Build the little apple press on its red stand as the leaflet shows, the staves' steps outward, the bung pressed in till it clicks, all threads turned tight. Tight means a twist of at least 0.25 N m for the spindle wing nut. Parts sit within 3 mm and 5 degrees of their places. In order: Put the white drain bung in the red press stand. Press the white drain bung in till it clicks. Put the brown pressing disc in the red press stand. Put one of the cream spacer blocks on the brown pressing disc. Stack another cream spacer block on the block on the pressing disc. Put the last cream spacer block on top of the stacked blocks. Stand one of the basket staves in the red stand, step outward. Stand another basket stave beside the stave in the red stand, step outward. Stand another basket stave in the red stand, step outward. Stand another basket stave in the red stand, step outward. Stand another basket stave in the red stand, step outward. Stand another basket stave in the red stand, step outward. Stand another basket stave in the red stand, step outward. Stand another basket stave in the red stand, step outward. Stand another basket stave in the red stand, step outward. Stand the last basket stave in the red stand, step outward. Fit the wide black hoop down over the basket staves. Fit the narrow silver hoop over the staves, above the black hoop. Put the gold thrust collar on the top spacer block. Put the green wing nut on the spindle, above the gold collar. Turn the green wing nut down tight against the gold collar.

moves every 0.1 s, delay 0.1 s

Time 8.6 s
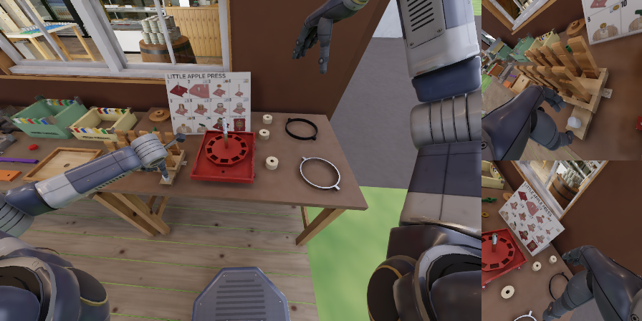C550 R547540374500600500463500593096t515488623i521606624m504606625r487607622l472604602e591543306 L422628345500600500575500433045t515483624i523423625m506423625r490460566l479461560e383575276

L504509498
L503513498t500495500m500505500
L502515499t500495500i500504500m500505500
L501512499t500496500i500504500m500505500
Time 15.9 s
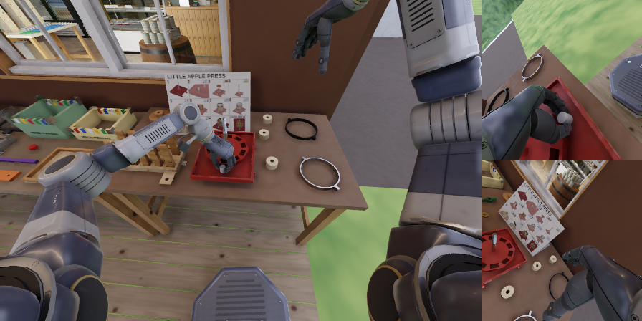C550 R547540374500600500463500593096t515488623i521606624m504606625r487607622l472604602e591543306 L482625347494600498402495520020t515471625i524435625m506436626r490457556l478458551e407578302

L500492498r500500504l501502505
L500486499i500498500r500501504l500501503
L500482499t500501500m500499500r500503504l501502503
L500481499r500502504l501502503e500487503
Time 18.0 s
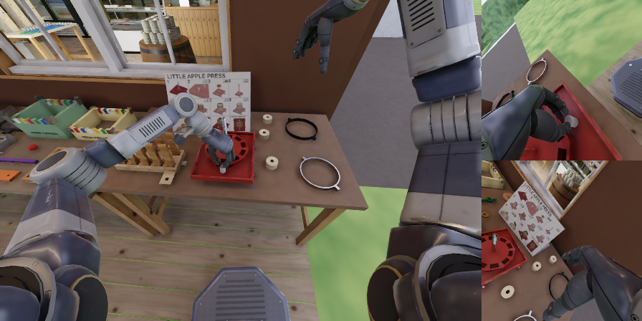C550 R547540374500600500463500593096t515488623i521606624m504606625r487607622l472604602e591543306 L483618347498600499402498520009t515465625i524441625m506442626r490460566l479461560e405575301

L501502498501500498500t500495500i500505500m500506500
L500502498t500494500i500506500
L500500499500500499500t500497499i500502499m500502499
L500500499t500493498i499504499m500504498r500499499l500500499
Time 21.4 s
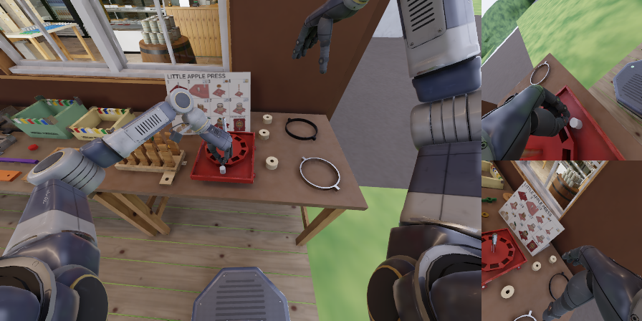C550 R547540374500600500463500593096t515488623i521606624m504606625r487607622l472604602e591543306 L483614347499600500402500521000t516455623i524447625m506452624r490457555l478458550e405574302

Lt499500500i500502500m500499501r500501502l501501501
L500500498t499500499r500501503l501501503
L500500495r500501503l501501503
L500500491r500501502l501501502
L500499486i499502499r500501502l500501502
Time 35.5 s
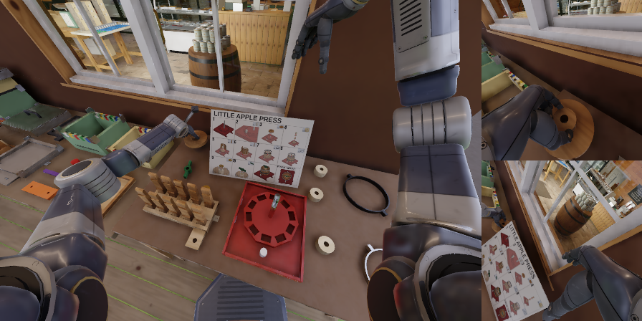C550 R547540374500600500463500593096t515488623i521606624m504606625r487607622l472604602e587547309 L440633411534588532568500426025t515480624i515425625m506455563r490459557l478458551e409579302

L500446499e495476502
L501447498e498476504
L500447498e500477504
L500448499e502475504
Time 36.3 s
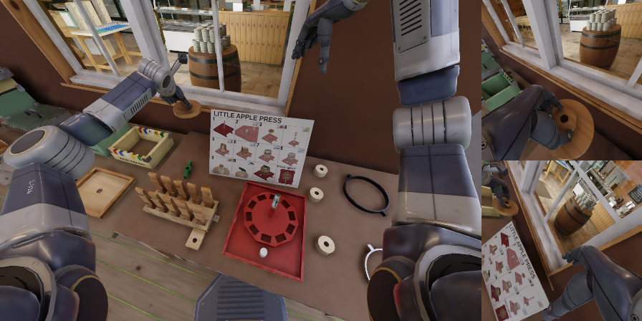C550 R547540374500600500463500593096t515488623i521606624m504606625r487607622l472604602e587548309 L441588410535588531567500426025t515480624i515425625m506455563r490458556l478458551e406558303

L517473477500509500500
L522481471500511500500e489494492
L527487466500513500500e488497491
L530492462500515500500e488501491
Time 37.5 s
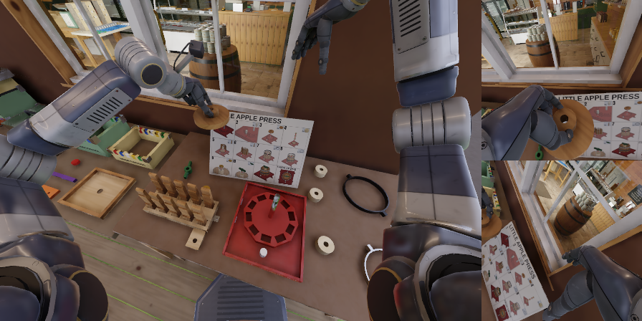C550 R547540374500600500463500593096t515488623i521606624m504606625r487607622l472604602e587548310 L478573364546589505510501401025t515480624i515425625m506455563r490458556l478458551e395558295

L532504462500515500500e504505504
L532508461500515500500e505507505
L532510461499516500500
L532512461499516500500
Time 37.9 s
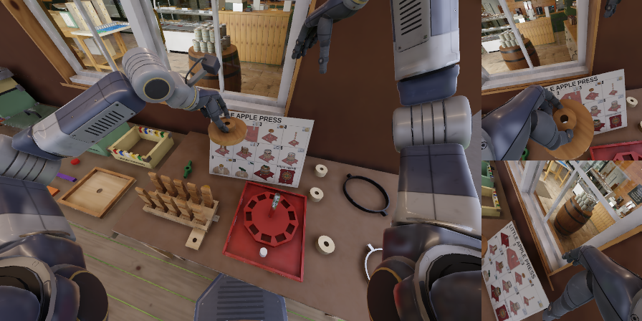C550 R547540374500600500463500593096t515488623i521606624m504606625r487607622l472604602e587548310 L493576347546588494487500401025t515480624i515425625m506455563r490458556l478458551e397561297

L531513461500515500500
L531512461500515500500e511506509
L532512462500515500500e514505511
L532512462500515500500e515507512
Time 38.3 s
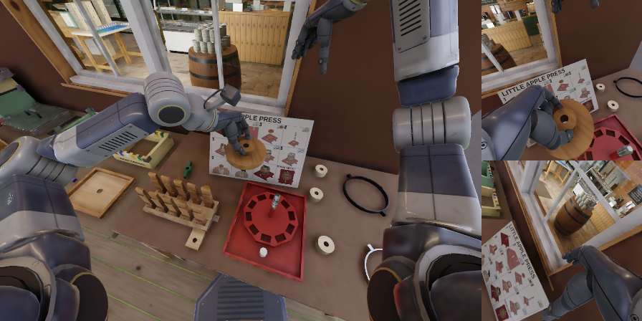C550 R547540374500600500463500593096t515488623i521606624m504606625r487607622l472604602e587548310 L507582329543589483464500407025t515480624i515425625m506455563r490458556l478458551e403564301

L531512462500515499500t504474493i503526493r500499499e519508512
L529511464500514499500e520508512
L525510468500512500500e518504511
L520508474500510500500
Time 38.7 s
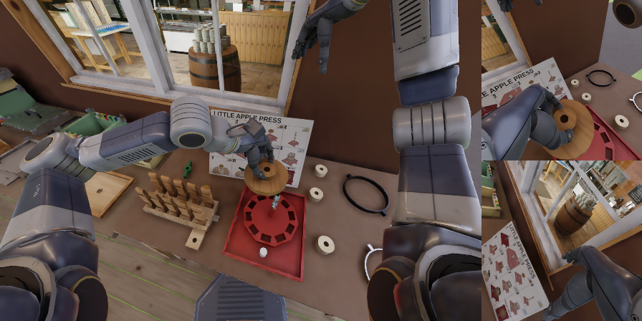C550 R547540374500600500463500593096t515488623i521606624m504606625r487607622l472604602e586547310 L520588313539588474444500417025t516480624i514425625m506455563r490457556l478458551e411566306

L514505482500507500500
L508503489500505500500
L503501494
hold
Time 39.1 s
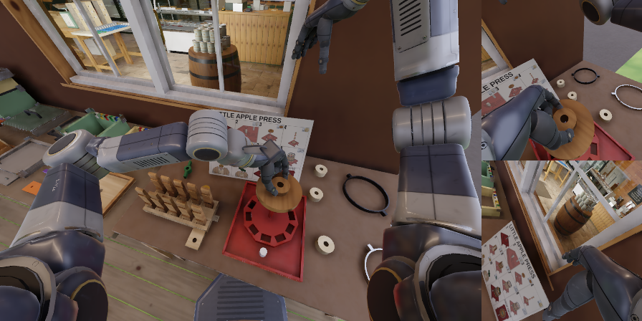C550 R547540374500600500463500593096t515488623i521606624m504606625r487607622l472604602e586548310 L526590306536589470436500423025t516480624i514425625m506455563r490457556l478458551e415567308

Lt501474493
hold
hold
hold
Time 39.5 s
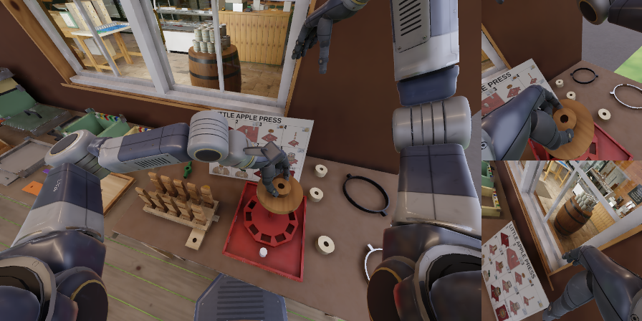C550 R547540374500600500463500593096t515488623i521606624m504606625r487607622l472604602e586548310 L526590306536588470436500423025t515480624i514425625m506455563r490457556l478458551e415567308

hold
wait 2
L499501499500500499500
L499504499
L499507498
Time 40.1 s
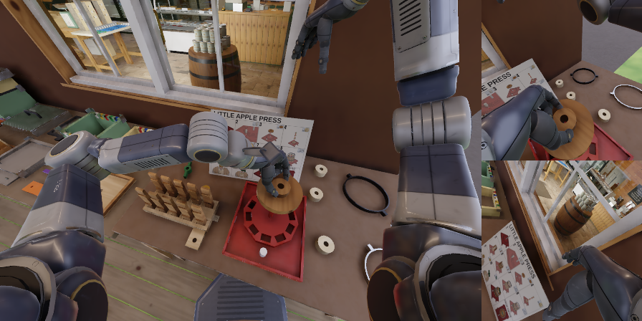C550 R547540374500600500463500593096t515488623i521606624m504606625r487607622l472604602e586548310 L526591306536588470436500423025t515480624i514425625m506455563r490457556l478458551e414568308

L499509498
L499511499
L500514499
L500520498e497510497
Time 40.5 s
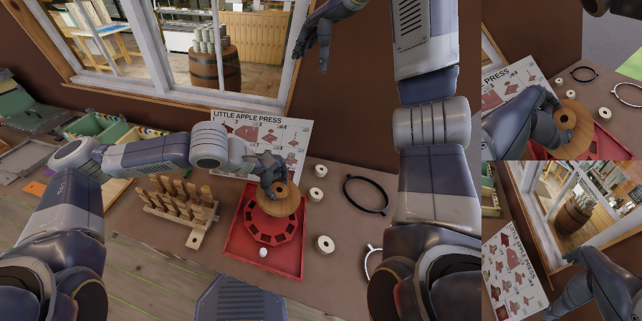C550 R547540374500600500463500593096t515488623i521606624m504606625r487607622l472604602e586548310 L526597306536588470436500423025t515480624i514425625m506455563r490457556l478458551e414572307

L499526498
L499530499
L499532499
L499533499e496520492
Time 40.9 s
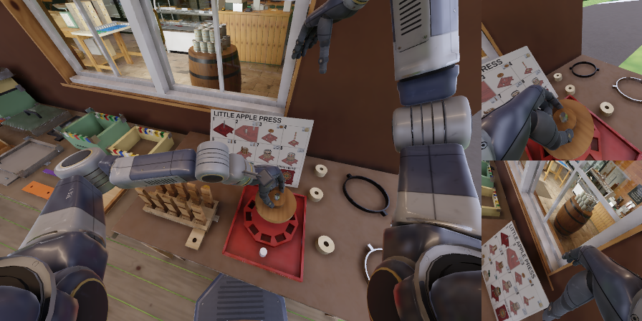C550 R547540374500600500463500593096t515488623i521606624m504606625r487607622l472604602e586548310 L526610306536588470436500423025t515480624i514425625m506455563r490457556l478458551e412580305

L499533499e497518492
L500533499e497518492
L500531499e498518491
L499525499e498514492
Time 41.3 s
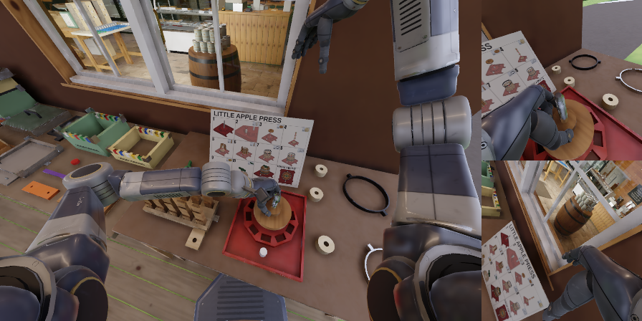C550 R547540374500600500463500593096t515488623i521606624m504606625r487607622l472604602e586548310 L526625306536588470436500423025t515480624i514425625m506455563r490457556l478458551e411588301

L499518499t501474493e498510494
L499511499e499506497
L500505499500500500500
hold
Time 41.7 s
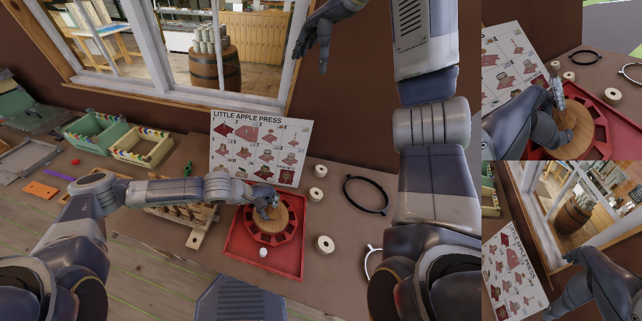C550 R547540374500600500463500593096t515488623i521606624m504606625r487607622l472604602e586548310 L526631306537588470436500423025t514480624i514425625m506455563r490457556l478458551e411592299

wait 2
Rm500499500
Ri498500500m500485500r500492501l500499501
Ri496500500m500453485r500462496l502480507
Ri495500500m501445465r502438471l505448498
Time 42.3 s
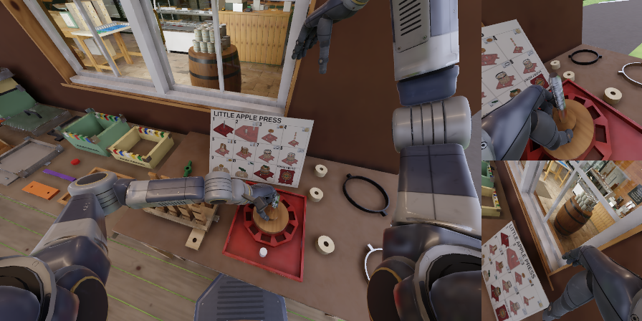C550 R547540374500600500463500593092t515488623i519606624m504584623r487592623l472598605e586548310 L526631306537588470436500423025t514480624i514425625m506455563r490457556l478458551e411592299

Rm502460454r502448450l507438471
Ri498500500m502484465r503476452l505461452
Rr501496474l502488463
Rl500501484
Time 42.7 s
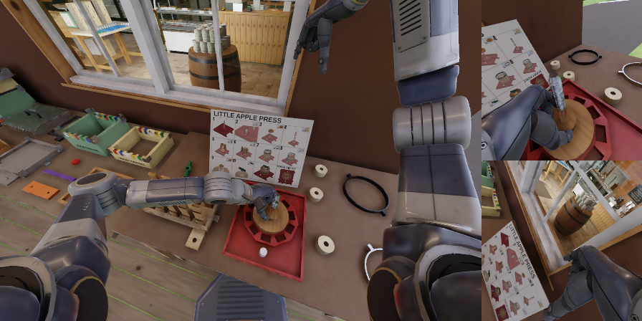C550 R547540374500600500463500593072t515488623i515605624m506544576r490540569l479538565e586548310 L526631306537588470436500423025t514480624i514425625m506455563r490457556l478458551e411592299

Rr500500498
R501501498t500508501i500492501r500500499l500500498 L499500499t501487498i502514498
R503505496500500501500t500512501i500489501 Lt500499500i500501500
R507512493499501502500t500513501i500492501 L500501499t500501500i500499500
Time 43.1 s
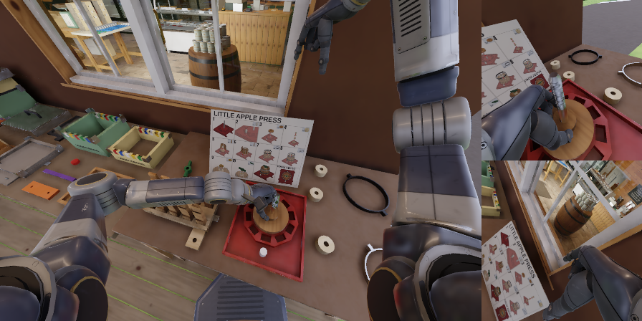C550 R547541373500600500463500593061t515495624i515597625m506544574r490540566l478539560e588549310 L526631306537588470436500423027t514481624i514424626m506455563r490457556l478458551e411592299

R511520490499501503500t500506500i500494500 Lt500502500i500498500
R515528486499501504500t500505501i500492501l501500499 L500499499t500503500i500497500
R519535483498501505500t501520500i501477500m500500497r500500498l501501498 L500495499t500508500i500493500m500501503r500501502l500501501
R522539482497502505500t500501500i499500500m500499500r500500499l500501500e526536480 L500489498t500510500i500492500m500500506r500503503l500501504
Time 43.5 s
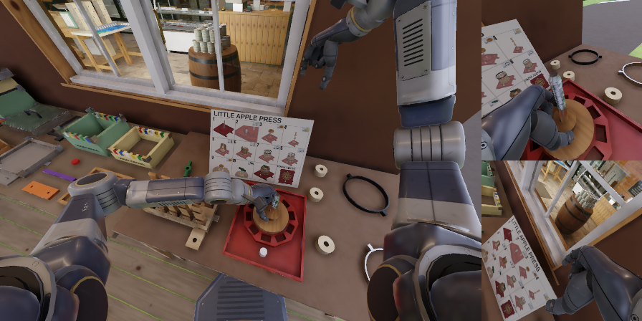C550 R554553368494600498465499594042t515507625i516584626m506544574r490540566l479539559e595563306 L526631306537588470436500423033t514485624i514419626m506456564r490457556l478459551e411591299

R523542481497502506500m500500501r500500501e529535473 L500484498i501495500m500500506r500502506l500501503
R523543480498502506500i499511499r500500501l500500501e524539471 L500476499t501503500m500500506r500501504l501501505
R523543480498502506500 L499468499m500501505l500500503
R522543482498502506500 L499461499m500501504r500500502l500500503e501477510
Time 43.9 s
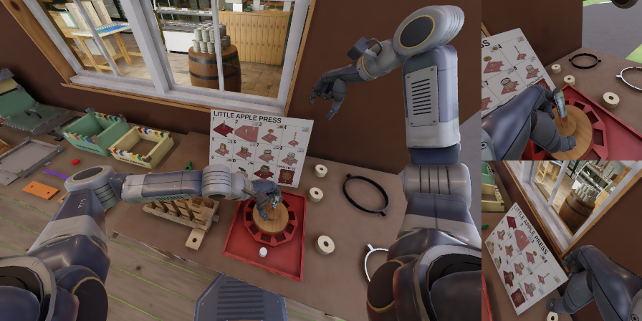C550 R564573360485599495468500595049t515503625i515591625m506544575r490540566l479539560e606581293 L526620306537588470436500423042t515492624i515414626m506456572r490460562l478460557e411586302

R522543485498501506500 L499455499r500500502e503473511
R522543489498501506500 L497453500r500500502e501472509
R521544495498502506500 L492455499500502500500r500500502l501500501e498472505
R521545500498502505500 L484460499501503501500r500500502
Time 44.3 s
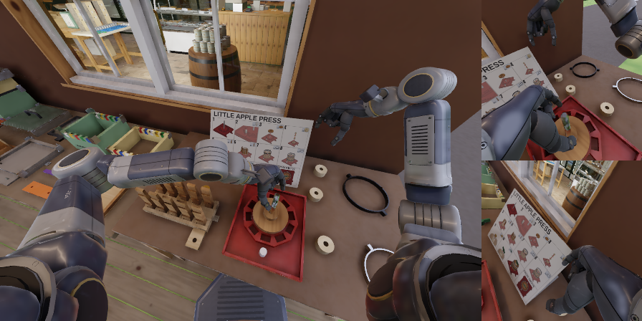C550 R574593356475596493471499596050t515503625i515591625m506544575r490540566l479539560e606598281 L524600306536588470435500424042t515492624i515414626m506457574r490460564l478460558e411573306

R520546505498502505500 L476465500501504501500r500500502
R520546509498502505500 L467472500501506501500l500501501
R520546510499502505500 L459478500502508502500
R520546510499502505500 L454481501502509503500e470501476
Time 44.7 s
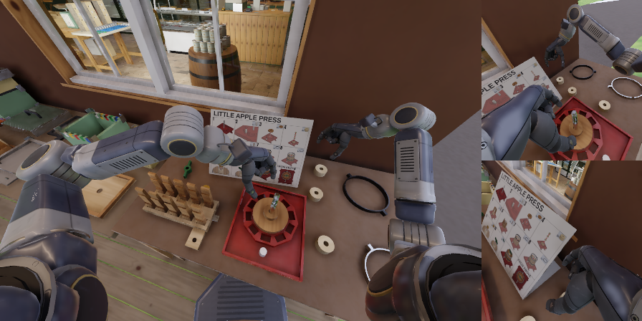C550 R583614359466594491473500596050t515503625i515591625m506544575r490540566l479539560e603608274 L510587306531590469429501430042t515492624i515414626m506457574r490460566l479461560e401569300

R520547510499502505500 L452483500502510503500e472502474
R520546510499502504500 L452485500503510503500e473507473
R520545510499502504500 L451488501503509502500e478510473
R518539509499502504500 L451491501503509502500e482511474
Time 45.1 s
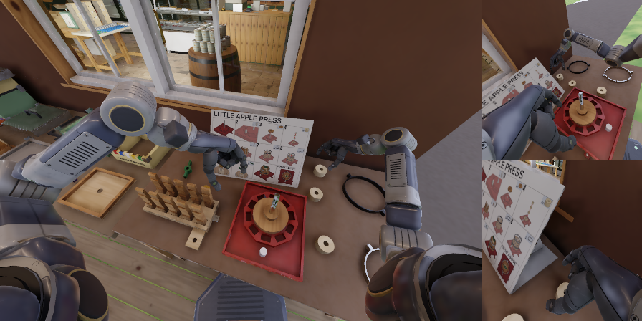C550 R593635364459591490476500597050t515503625i515591625m506544575r490540566l479539560e600611274 L489581307523592470420501440042t515492624i515414626m506457574r490460566l478461560e389572288

R514532508500502504500 L451496501503510503500e483512474
R510524506500501502500 L450501501502510503500e486514474
R507516503500501501500 L449506500503510503500e489516474
R504508501 L449509500503510502500e490516473
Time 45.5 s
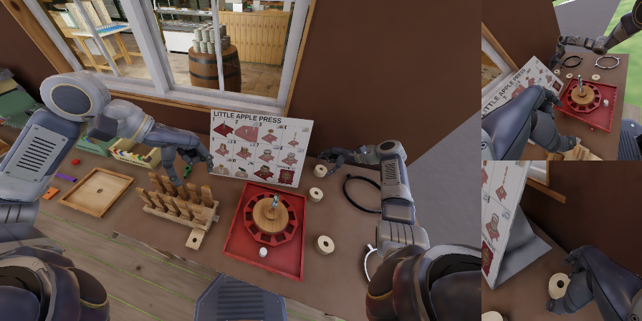C550 R597647367454588490478500597050t515503625i515591625m506544575r490540566l479539560e599610277 L467581307516595472412501453042t515492624i515414626m506457574r490460566l478461560e383578275

L450511501503509502500
L452513501503509502500e494511478
L456515500503509502500e490499474
L464515500502507502500e488489473
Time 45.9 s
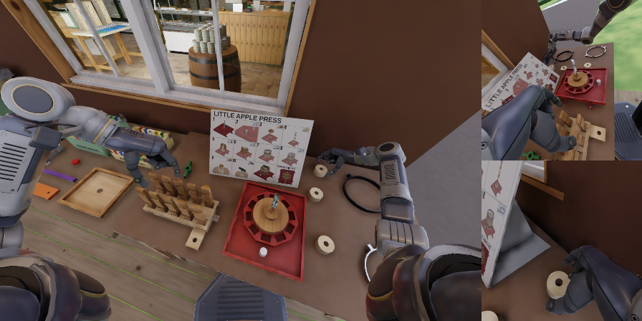C550 R598647367454588490478500598050t515503625i515591625m506544575r490540566l479539560e599610277 L445586308510596475406501466042t515492624i515414626m506457574r490460566l478461560e379582263

L472514499502505502500e492493479
L481512499502503501500e497499488
L490509500501502501500e500504496
L496506500e501504500
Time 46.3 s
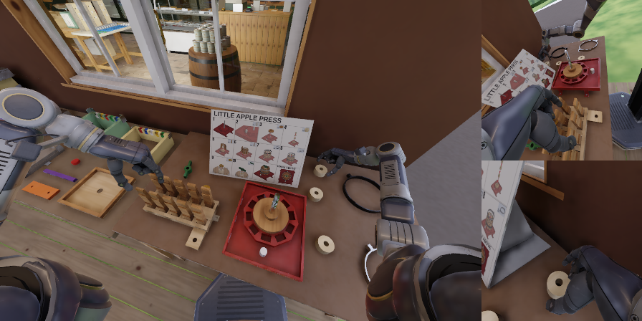C550 R598647367454588490478500598050t515503625i515591625m506544575r490540566l479539560e599610277 L436592308507597476404500471042t515492624i515414626m506457574r490460566l478461560e377581256

Le501501502
hold
hold
hold
R500504499t500504500i501494500 L500500499
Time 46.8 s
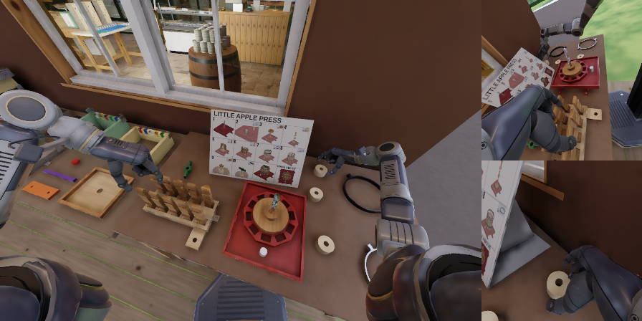C550 R598647367455588490478500598050t515503625i515591625m506544575r490540566l479539560e599610277 L436592308507597476404500472042t515492624i515414626m506457574r490460566l478461560e377581256

R500510500
R500513500t500504500i500494500
R500514500t500504500i500494500
R500512499t500504500i500494500
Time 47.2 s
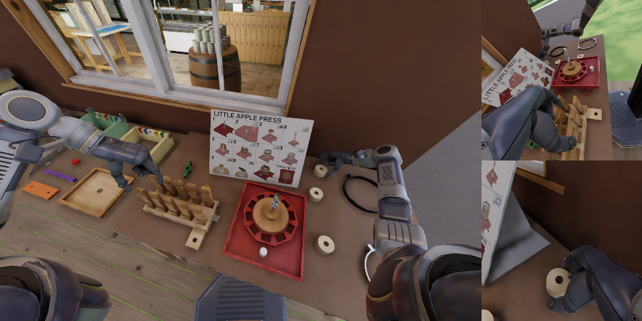C550 R598653368454588490478500598041t515507625i515583625m506544575r490540566l479539560e598610278 L436593308507597476404500472042t515492624i515414626m506457574r490460566l478461560e377581256

R500508499500500500500t500504500i500494500
R500503499t500504500i500495500
Ri500495500
R500499499t500503500i500496500
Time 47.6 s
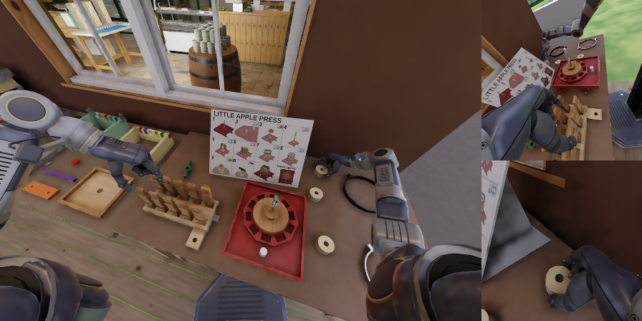C550 R598655368454588490478500598033t515512625i515576625m506544575r490540566l479539560e598610278 L436593308507597476404500472042t515492624i515414626m506457574r490460566l478461560e377582256

Rt500504500i500496500
Rm500500499
Rt501511499i501489499m500500497r500500498l500500498
Rt501519497i502482496r500500497l501500497
Rt501520497i502481496m500500497r500500497
Rt501522496i502479495m500500497r500500497l501501497
Rm500500497r500500497
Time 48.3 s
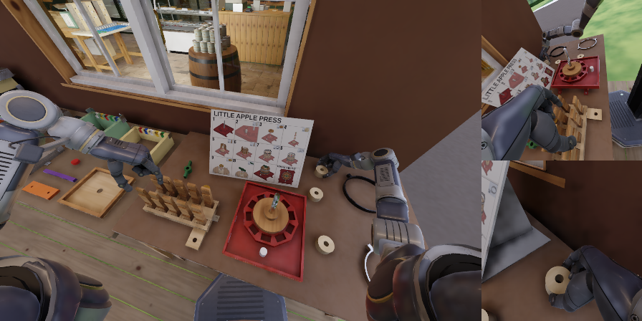C550 R598655368454588490478500598030t515514624i515574625m506544571r490540563l479539557e598611278 L436593308507597476404500472042t515492624i515414626m506457574r490460566l478461560e377582256

Rm500500497r500500497l500500498
Rm500500497r500500497l500500498
R499500499
Rm500500497r500501497l500501498
hold
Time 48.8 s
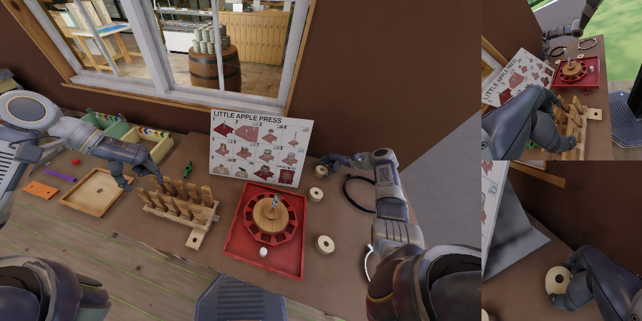C550 R598655368454588490478500598030t515515624i515574625m506544565r490540558l479541553e598611278 L436593308507597476404500472042t515492624i515414626m506457574r490460566l478461560e377582256

Rm500500497l500501498
hold
Rm500501498r499501499
R499498500
R499494500
R499487499r500502499
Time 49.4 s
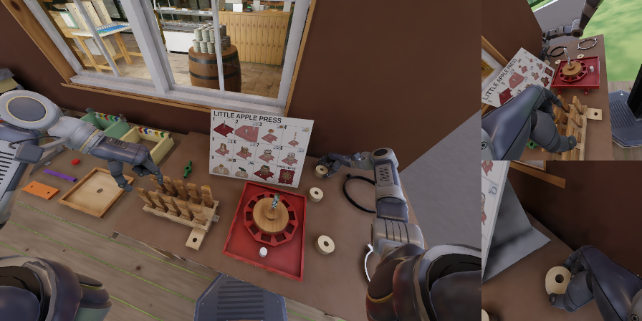C550 R598654368454588490478500598030t515515624i515574625m506545562r490542556l478542551e598611278 L436593308507597476404500472042t515492624i515414626m506457574r490460566l478461560e377581256

R499479497
R496471494500499500500
R490466490500497500500
R483464485500496500500
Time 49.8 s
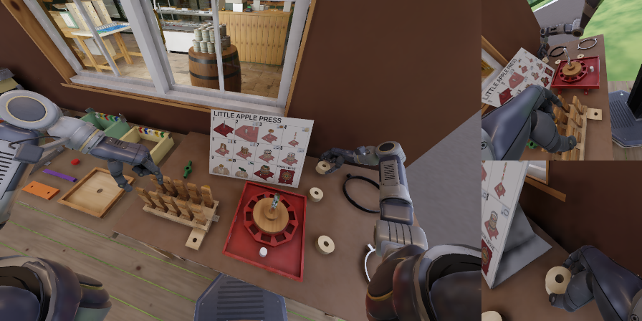C550 R595643366455589489476500597030t515515624i515574625m506545562r490543556l478542551e599611276 L436593308507597476404500472042t515492624i515414626m506457574r490460566l478461560e377581256

R476465480500495501500
R471467476500494501500
R468469472500493500500
R465471469499492500500e498507489
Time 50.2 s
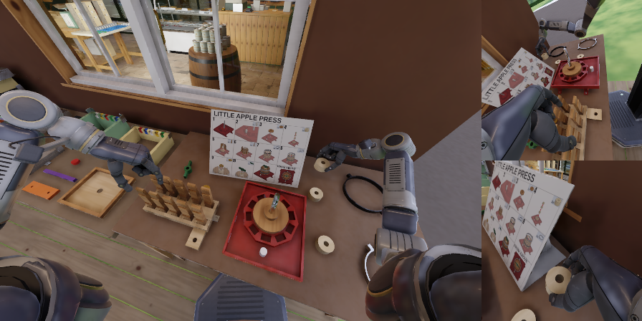C550 R583628355456589486468500595030t515515624i515574625m506545562r490543556l478542551e598615271 L436593308507597476404500472042t515492624i515414626m506457574r490460566l478461560e377581256

R464472469499492501500e498505491
R465472469500492501500
R465471469500492501500
R465471469499492501500
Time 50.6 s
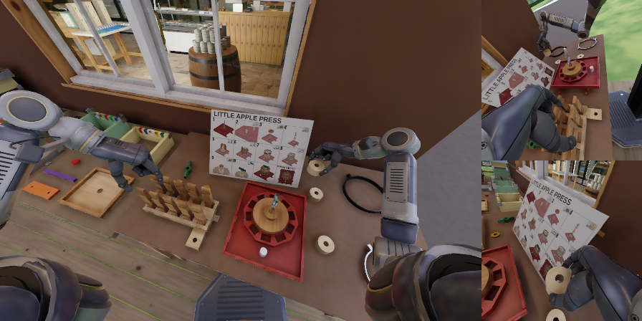C550 R568616342458589481457500590030t515515624i515574625m506545562r490543556l478542551e596617267 L436593308507597476404500472042t515492624i515414626m506457574r490460566l478461560e377582256

R465471470499492501500e501499502
R464471470500492501500e511492500
R465471469500492501500e519485499
R466471469499492501500e521480502
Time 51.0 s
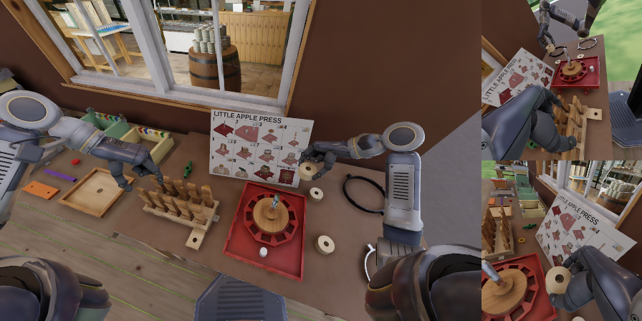C550 R552603328461589476447500585030t515515624i515574625m506545562r490543556l478542551e601614267 L436593308507597476404500472042t515492624i515414626m506457574r490460566l478461560e377582256

R465471469499492501500e518479507
R465472470500493501500e511482513
R466474470500493501500
R470481473499493501500
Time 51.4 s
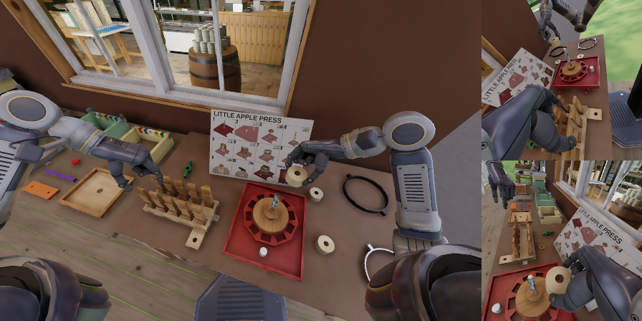C550 R537591315463589471438500578030t515515624i515574625m506545562r490543556l478542551e606606273 L436593308507597476404500472042t515492624i515414626m506457574r490460566l478461560e377581257

R475491478499494500500
R481500483500496500500
R487507487500497501500
R493510492
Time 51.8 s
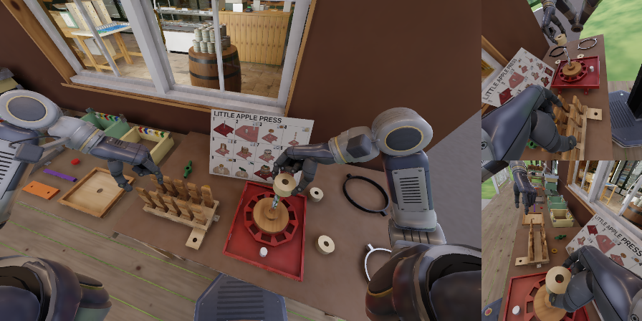C550 R528590307466588468432500574030t515515624i515574625m506545562r490543556l478542551e604606276 L436593308507597476404500472042t515492624i515414626m506457574r490460566l478461560e377581257

R497511497
R500508499
R501504499
hold
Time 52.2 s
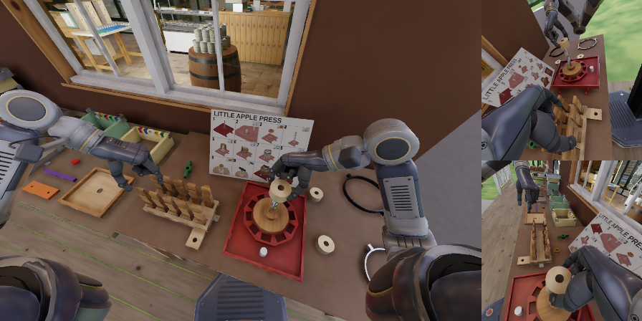C550 R527594306465588468432500573030t515515624i515574625m506545562r490543556l478542551e602609273 L436593308507597476404500472042t515492624i515414626m506457574r490460566l478461560e377581257

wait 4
R501500499
hold
hold
hold
R501501501
R501503502
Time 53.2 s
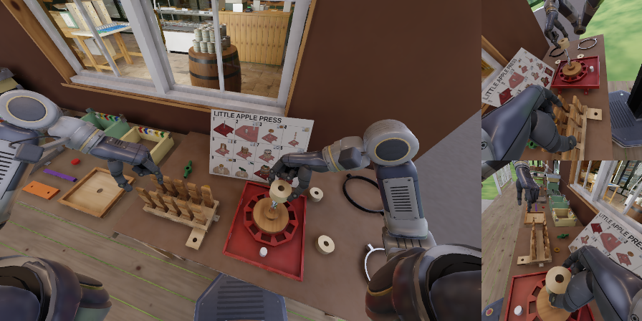C550 R527594306465588468432500573030t515515624i515574625m506545562r490543556l478542551e602609273 L436593308507597476404500472042t515492624i515414626m506457574r490460566l478461560e377581257

R501506502501500500500
R501509501
R500510500
R500512499
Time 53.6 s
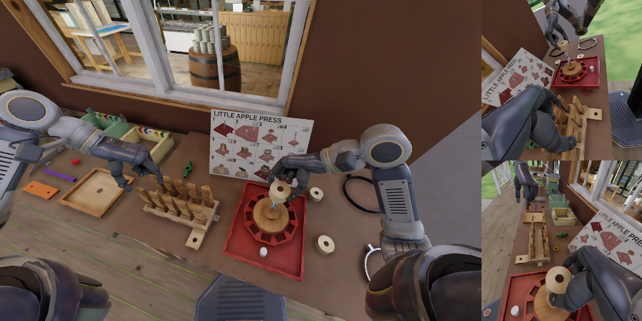C550 R527598307465588469432500573030t515515624i515574625m506545562r490543556l478542551e601613271 L436593308507597476404500471042t515492624i515414626m506457574r490460566l478461560e377581257

R500517499
R500523499e490516480
R500529499e486519475
R501533499e482521472
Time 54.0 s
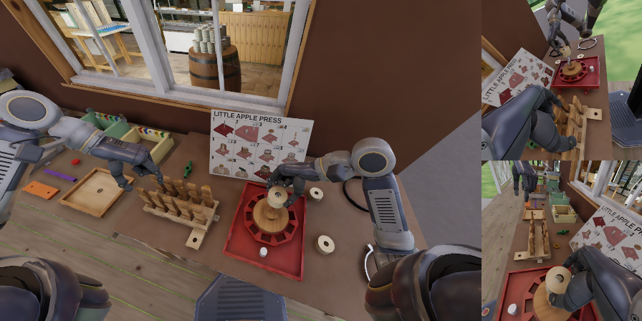C550 R527609307465588468432500574030t515515624i515574625m506545562r490543556l478542551e596620262 L436593308507597476404500472042t515492624i515414626m506457574r490460566l478461560e377582257

R500533499e479521472
R500532499501500500500e478518475
R500526499
R501519499
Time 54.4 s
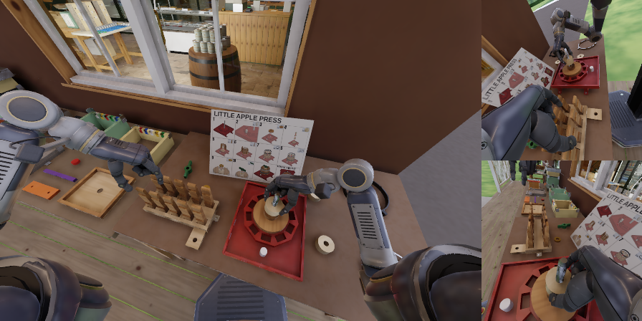C550 R527623307465588469432499574030t515515624i515574625m506545562r490543556l478542551e586628250 L436593308507597476404500471042t515492624i515414626m506457574r490460566l478461560e377581257

R501512499
R501506499
hold
R500500499
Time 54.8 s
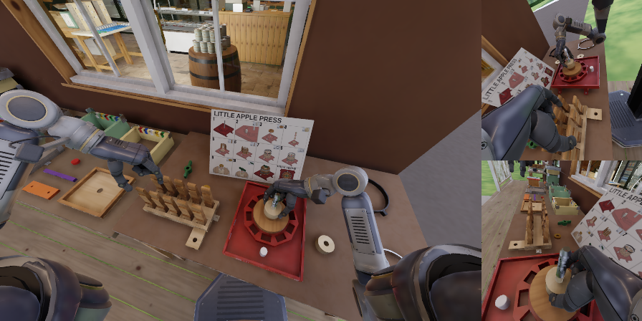C550 R527626307465589469432499574030t515515624i515574625m506545562r490543556l478542551e583630248 L436593308507597476404500472042t515492624i515414626m506457574r490460566l478461560e377581257

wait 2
R501500499t500516498i502484497
Rt500505499i501494499
Rt500499500i500501500
Rt501498500i500502500
